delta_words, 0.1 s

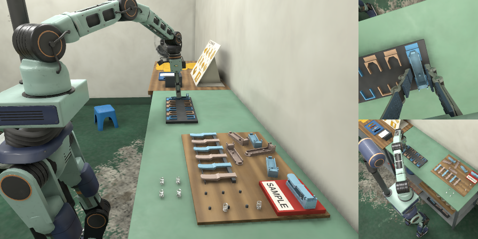R -6 382 1334, 9 100 1, -4 0 100, 35. Base. Camera 435, 0 38 93, 100 0 0

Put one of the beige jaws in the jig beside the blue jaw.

R right 9 up 25 near 20 tipaway 0 B500500500
